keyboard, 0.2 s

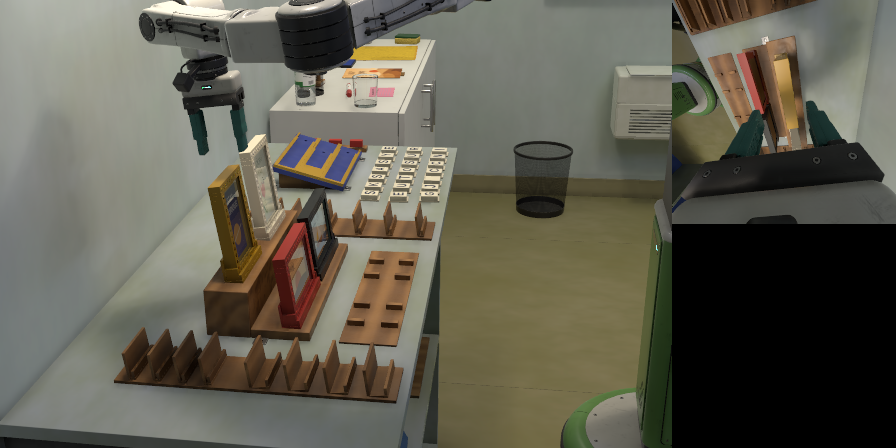R -209 461 1562, 11 99 -3, -98 11 17, 60. Base. Camera 778, -1 37 93, 100 3 0

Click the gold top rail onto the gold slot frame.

> d21 r25 s3
